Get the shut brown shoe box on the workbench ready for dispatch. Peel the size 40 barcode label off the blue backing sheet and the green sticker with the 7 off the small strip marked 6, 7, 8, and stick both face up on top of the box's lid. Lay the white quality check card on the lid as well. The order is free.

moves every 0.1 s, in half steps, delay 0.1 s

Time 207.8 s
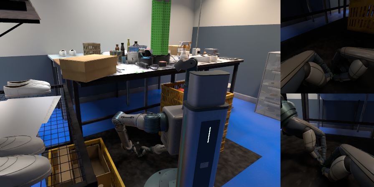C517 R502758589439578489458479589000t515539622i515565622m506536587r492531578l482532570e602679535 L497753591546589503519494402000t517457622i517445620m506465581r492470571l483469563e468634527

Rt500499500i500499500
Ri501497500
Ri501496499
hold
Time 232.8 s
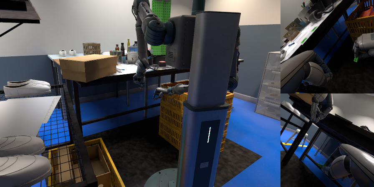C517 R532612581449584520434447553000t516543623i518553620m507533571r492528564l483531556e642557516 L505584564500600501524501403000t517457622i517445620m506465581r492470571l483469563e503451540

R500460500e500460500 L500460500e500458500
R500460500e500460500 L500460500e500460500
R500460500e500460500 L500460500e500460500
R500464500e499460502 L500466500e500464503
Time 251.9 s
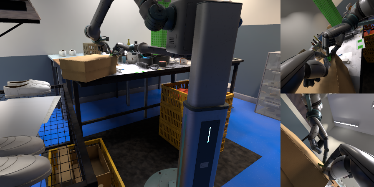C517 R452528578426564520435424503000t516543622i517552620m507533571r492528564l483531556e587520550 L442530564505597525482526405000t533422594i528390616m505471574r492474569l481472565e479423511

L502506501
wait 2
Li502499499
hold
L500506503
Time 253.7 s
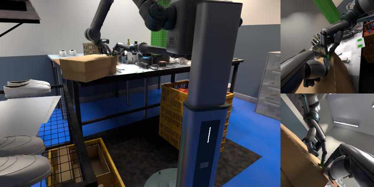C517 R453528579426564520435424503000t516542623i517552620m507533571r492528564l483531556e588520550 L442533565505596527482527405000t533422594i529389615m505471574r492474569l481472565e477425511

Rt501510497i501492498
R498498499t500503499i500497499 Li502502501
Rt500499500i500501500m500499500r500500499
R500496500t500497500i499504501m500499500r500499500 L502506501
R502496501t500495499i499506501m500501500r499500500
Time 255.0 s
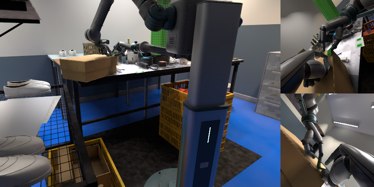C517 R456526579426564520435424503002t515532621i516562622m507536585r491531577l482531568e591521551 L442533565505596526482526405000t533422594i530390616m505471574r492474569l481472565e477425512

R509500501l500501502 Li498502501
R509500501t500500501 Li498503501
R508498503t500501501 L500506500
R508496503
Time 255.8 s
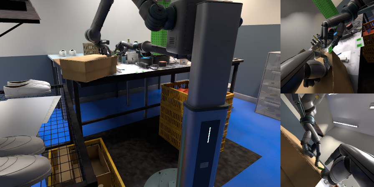C517 R459525580426564520435424503002t515533622i516562622m507537587r491531578l482532570e593523551 L442534565505596526481527405000t533422594i529389615m505471574r492474569l481472565e477426512

Rt501501500
hold
hold
hold
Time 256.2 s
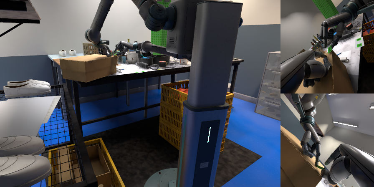C517 R459525580426564520435424503000t515534622i516562622m507537587r491531578l482532570e593523551 L442534565505596526481527406000t533422594i529389615m505471574r492474569l481472565e476426512

L497492498497500498500
R497500500 L493480493496500492500
L486474485494498484500i499503501
R498500499 L481476479493498475500i500499499
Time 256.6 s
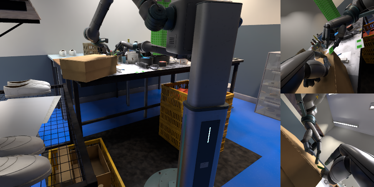C517 R458525580426564519435424503000t515534622i516562622m507537587r491531578l482532570e593523551 L441531563511596524483526405000t533422594i528392617m505471574r492474569l481472565e477425512

R492500497 L481484479493500475500i501498499
R483500496t499500500 L486490482497500480500
R473498496 L493496490498500489500
R467498494
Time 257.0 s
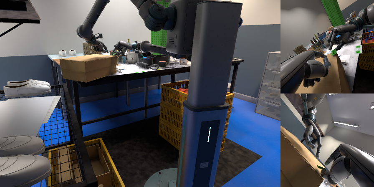C517 R456525579426564519435424503000t515534622i516562622m507537587r491531578l482532570e591522551 L438528559524595521487525404000t533422594i529390616m505471574r492474569l481472565e475427511

R470498494t500500499
R479500495
R490502497
R497504498t500499500
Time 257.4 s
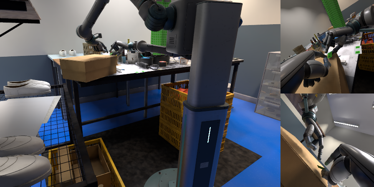C517 R450525578426564519435424503000t515534621i516562622m507537587r491531578l482532570e585518550 L438528559525595521487525404000t533422594i529390616m505471574r492474569l481472565e475427511

R500506500
R500506500
hold
hold
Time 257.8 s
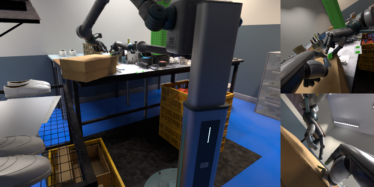C517 R450526578426564519435424503001t515533621i516562622m507537587r491531578l482532570e585518550 L438528559525595521487525404000t533422594i529390616m505471574r492474569l481472565e475427511

Rt501500501
hold
hold
hold
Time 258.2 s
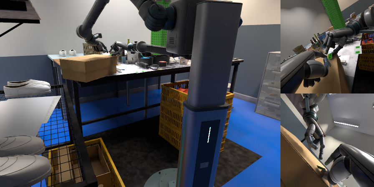C517 R450526578426564519435424503001t515533622i516562622m507537587r491531578l482532570e585518550 L438528559525595521487525404000t533422594i529390616m505471574r492474569l481472565e475427511

L500500503
L506506512
L513514519
L515520520
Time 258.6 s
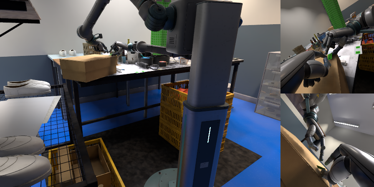C517 R450526578426564520435424503001t515533622i516562622m507537587r491531578l482532570e585518550 L440529561525595521487525404000t533422594i529390616m505471574r492474569l481472565e475428513

Rt499500500 L511520515
R500500500 L506516509
L502510504
hold
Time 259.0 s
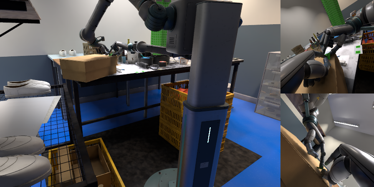C517 R450526578426564520435424503001t514533623i516562622m507537587r491531578l482532570e585518550 L441533564525595521487525404000t533422594i529389615m505471574r492474569l481472565e474430514

Rt500501499
hold
hold
Rt501502499 L500502500i499501500
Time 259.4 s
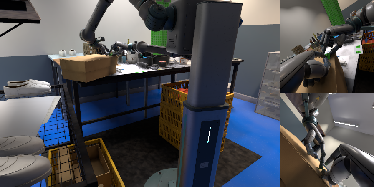C517 R450526578426564520435424503002t514533622i516562622m507537587r491531578l482532570e585518550 L441533564525595521487525404000t533422594i529389615m505471574r492474569l481472565e474430514

L500504500
L500506500
L500506500i499502501
hold
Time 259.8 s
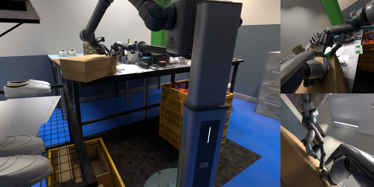C517 R450526578426564520435424503002t515532622i516562622m507537587r491531578l482532570e585518550 L441533564525594521487525404000t533422594i529388615m505471574r492474569l481472565e474430514

Rt501503500 L500506500
Li499503502
Rt501504499 Li499504502
L499506502
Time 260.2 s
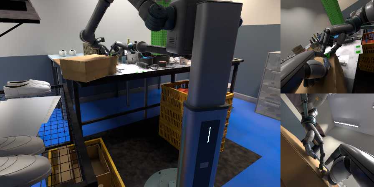C517 R450526578426564520435424503002t514532623i516562622m507537587r491531578l482532570e585518550 L441533564525594522487526404000t533422594i529388615m505471574r492474569l481472565e474430514

hold
Rt502505499
Li498505502
L500508500
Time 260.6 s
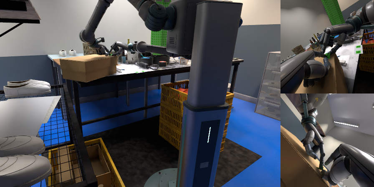C517 R450526578426564520435424503002t515532622i516562622m507537587r491531578l482532570e585518550 L441533564525594522487526404000t533422594i530388615m505471574r492474569l481472565e473431514

Rt502505498 Li498506502
Rt502506498
L500506500i498506503
Li498506503
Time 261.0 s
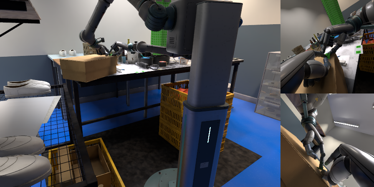C517 R450526578426564520435424503002t515532622i516562622m507537587r491531578l482532570e585518550 L441533564525594522487526404000t533422594i529388615m505471574r492474569l481472565e473431514

Rt502506498
Rt502507498 Li498507503
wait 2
R502500501 Li497506502
Rt502507498
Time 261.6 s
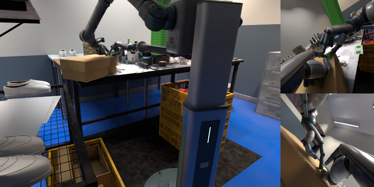C517 R450526578426564520435424503002t515532622i516562622m507537587r491531578l482532570e585518550 L441533564525594523487526404000t533422594i529389615m505471574r492474569l481472565e473431514

R502500501t501507498 Li497506502
R502498501t501507498 Li498507503
R503498502
R503498502
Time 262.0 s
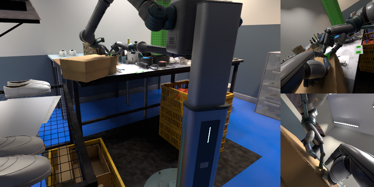C517 R451526578426564520435424503001t516534622i516562622m507537587r491531578l482532570e586519550 L441533564525594523487526404000t533422594i529389615m505471574r492474569l481472565e473431514

R503498502
Rt500506498
R503500502
R503500502
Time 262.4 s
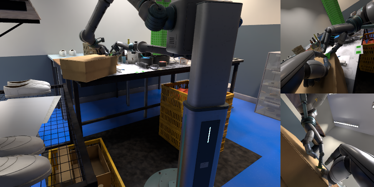C517 R451526578426564520435424503000t516534622i516562622m507537587r491531578l482532570e586519550 L441533564525594523487526404000t533422594i528389616m505471574r492474569l481472565e473431514

R503500502
R503500502t500504498 Li499507502
hold
R503500502t499503498 Li499507502
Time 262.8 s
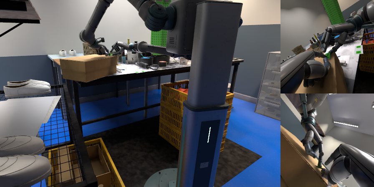C517 R452526579426564520435424503000t516535621i516562622m507537587r491531578l482532570e587519550 L441533564525594522487526404000t533422594i528390616m505471574r492474569l481472565e473431514

R503500502 Li499507503
Rt499500500 Li499506502
Rt500498501 L501506498i499505502
Rt500496502 Li500503501
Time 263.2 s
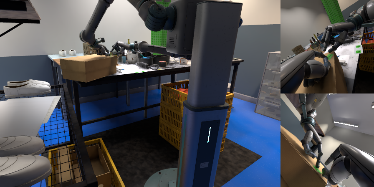C517 R453525579426564520435424503000t515537620i516562622m507537587r491531578l482532570e588519551 L441534564525594522487526404000t533422594i528393617m505471574r492474569l481472565e473431514

hold
R499502502 L498508499i500502501
Li500502501
R505496503 L500504500i500501501
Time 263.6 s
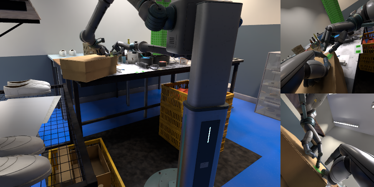C517 R453526579426564519435424503000t515534622i516562622m507537587r491531578l482532570e588519551 L441534564525594522487526404000t533422594i529392616m505471574r492474569l481472565e473431514

R517486507 L500496500
R535476510497504498500t500497500i499502500 L500490500i500501500
R557472513492510494500 L502490501
R575470519488518489500t500495500i499505501 L504494501i500499499
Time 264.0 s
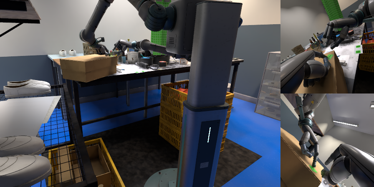C517 R460521581428566520434425508003t515532622i516563622m507537587r491531578l482532570e592525548 L441533564525595521487525404000t533422594i529393617m505471574r492474569l481472565e474430514

R581470521486522488500e535538471 L510498500i500498499
R575474522485520490500t501496500i500504500e533526484 L513502499i500498499
R559480517489516492500i500502500e524518490 L514504500
R539488511493510493500t500498500e517508500 L512506501i500499500
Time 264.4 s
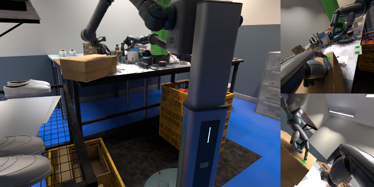C517 R476516585436573523431432524009t515528622i515568623m507537587r491531578l482532570e599532543 L444533564525595521487525404000t533422594i529391616m505471574r492474569l481472565e475429514

R517494504498506496500e509500504 L507506500
R504498501e503500502 L502506501
hold
hold
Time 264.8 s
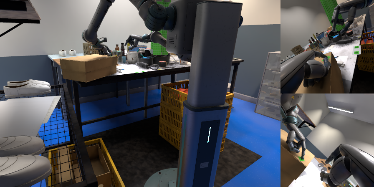C517 R479515586438574524431433527010t515527622i515568623m507537587r491531578l482532570e600532543 L445534564525595521487525404000t533422594i529390616m505471574r492474569l481472565e475429515

hold
hold
hold
R498500499
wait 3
L500504500
L500506500
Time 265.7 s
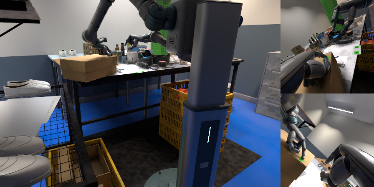C517 R479515586438574524431433527010t515527622i515568623m507537587r491531578l482532570e600532543 L445534564525595521487525404000t533422594i529390616m505471574r492474569l481472565e475429515

L500508500
R499500502 L500510500
hold
L500506500i499503501
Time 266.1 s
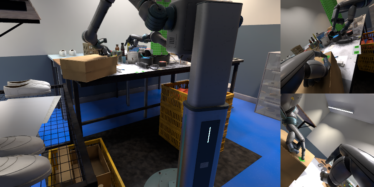C517 R479515586438574524431433527010t515527622i515568623m507537587r491531578l482532570e600532543 L445535564525594522487525404000t533422594i530387614m505471574r492474569l481472565e474430514

L500506500i498504501
L500508500i498505502
Li498504502
Li498504502
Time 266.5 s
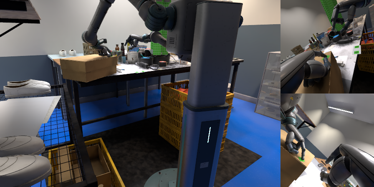C517 R479515586438574524431433527010t515527622i515568623m507537587r491531578l482532570e600532543 L445535564525594522487526404000t533422594i530387614m505471574r492474569l481472565e474430514

Li498505502
hold
L500508500
Li498506503
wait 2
L499506502i497508504
L498506503i497509504
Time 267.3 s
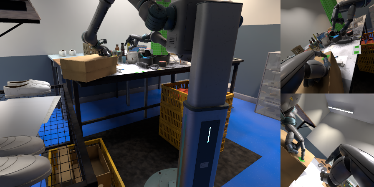C517 R479515586438574524431433527010t515527622i515568623m507537587r491531578l482532570e600532543 L445535564525594522487526404000t533422594i530386614m505471574r492474569l481472565e474430514

L496506502i497510504
L493506503i497510504
L492506504i497510504
L492506504i496510504
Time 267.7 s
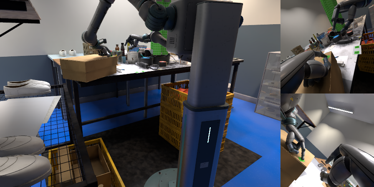C517 R479515586438574524431433527010t515527622i515568623m507537587r491531578l482532570e600532543 L444535564525594522487526404000t533422594i530389615m505471574r492474569l481472565e474431514

L490506503
Li494508503
L492508501i494508503
hold
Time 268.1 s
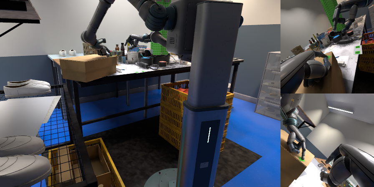C517 R479515586438574524431433527010t515527622i515568623m507537587r491531578l482532570e600532543 L443535565525594522486526404000t533422594i531391616m505471574r492474569l481472565e474431515

hold
Li494507503
R499502502 L496506499
R515504506496502495500 L496488499i494507503
R538506512494506491500e526502508 L500466500
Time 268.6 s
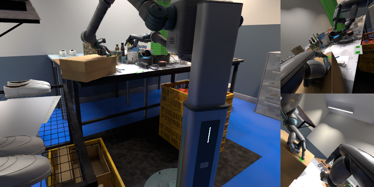C517 R479515586438574524431433527010t515527622i515568623m507537587r491531578l482532570e600532543 L443534565525594522486526404000t533422594i529390616m505471574r492474569l481472565e474431515

R566506517492510484500e551494531 L531450512495496507500i497507502
R590506522489514477500e572480554 L568446526496494509500i502496498
R602508526487516476500e581468562 L592456533495492511500i504494497
R599510526487516476500e585454563 L599474536495492514500i505492497
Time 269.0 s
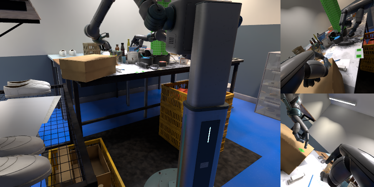C517 R492516589448582524426443536010t515527622i515568623m507537587r491531578l482532570e610531549 L449526568521596521488524404000t533422594i524398619m505471574r492474569l481472565e484422516

R594512527486514475500e587442561 L598496535495492514500
R592516529484516474500e579442548 L596512534494492513500
R586520527482516473500e556460528 L593528534493492510500
R576522524481516475500e540464523 L588544535491494509500
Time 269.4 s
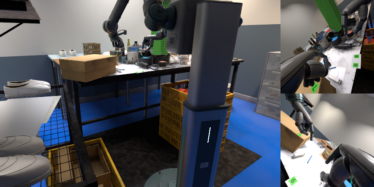C517 R516520595469593519423463552010t515527622i515568623m507537587r491531578l482532570e631519562 L473524576509598517493518402000t533422594i529390616m505471574r492474569l481472565e510415521

R564526523479516475500e533458526 L581556535490494507500
R558528526477516474500e522464521 L576562534493494507500e548526536
R558530526477516474500e512476514 L576566532493494507500e521522529
R555530522479516475500e509482509 L572568529493494507500e512526531
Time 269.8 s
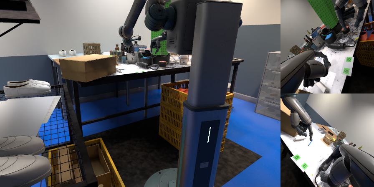C517 R530525600486599509424484563010t515527622i515568623m507537587r491531578l482532570e636513566 L488535582503599511496511401000t533422594i529390616m505471574r492474569l481472565e519419527

R557530523479518475500e507482507 L563576525494496505500e506540541
R556532525479516475500e504484508 L553584518e495552548
R545526522482514480500e503486507 L535576513e487552542
R533518516486510485500e501490506 L521556508e485542531
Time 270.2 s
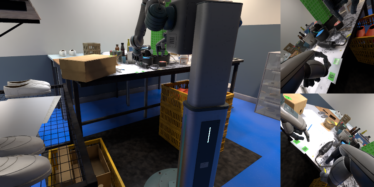C517 R544533605506599491433511574010t515527622i515568623m507537587r491531578l482532570e638509568 L503554588500600506499506400000t533422594i529390616m505471574r492474569l481472565e519430538

R518510506494504491500 L510530503e491522516
hold
hold
hold
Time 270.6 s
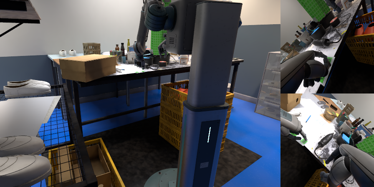C517 R548535606511599487436517575010t515527622i515568623m507537587r491531578l482532570e638508568 L505560588500600507499507400000t533422594i529390616m505471574r492474569l481472565e518433540

hold
hold
L498502499
L500506497
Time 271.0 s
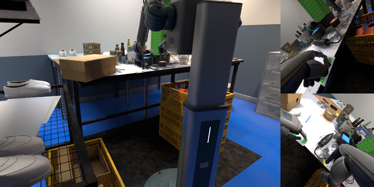C517 R548535606511599487436517575010t515527622i515568623m507537587r491531578l482532570e638508568 L505560588500600507499507400000t533422594i529390616m505471574r492474569l481472565e518433540

L500510497
L498510496
L498512496
L500512497
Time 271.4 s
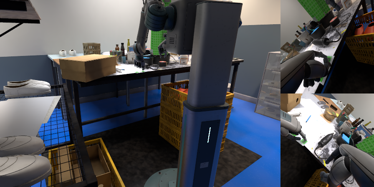C517 R548535606511599487436517575010t515527622i515568623m507537587r491531578l482532570e638508568 L505562588500600507499507400000t533422594i529390616m505471574r492474569l481472565e518435542

L500510497
L498510496
L500500500
Li499502501
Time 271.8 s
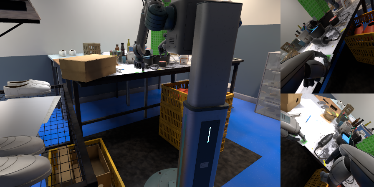C517 R548534606511599487436517575010t515527622i515568623m507537587r491531578l482532570e638508568 L505563587500600508499508400000t533422594i530388615m505471574r492474569l481472565e518436542

hold
hold
hold
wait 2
L492502494
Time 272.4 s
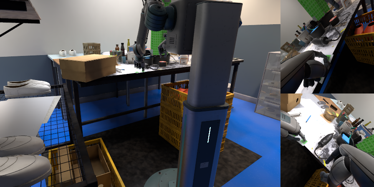C517 R548535606511599487436517575010t515527622i515568623m507537587r491531578l482532570e638508568 L505563587500600507499507400000t533422594i529389616m505471574r492474569l481472565e518436542

L481502489i500502500
L467502481
L455502473
L449502469i499503501
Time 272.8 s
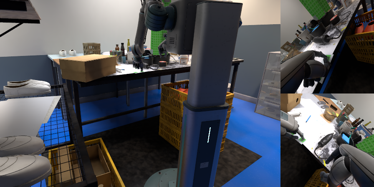C517 R548535606511599487436517575010t515527622i515568623m507537587r491531578l482532570e638508568 L500563584500600507499507400000t533422594i529390615m505471574r492474569l481472565e512436541

L449502469i499501501
L449504469
L448502470
L455502473i499503501
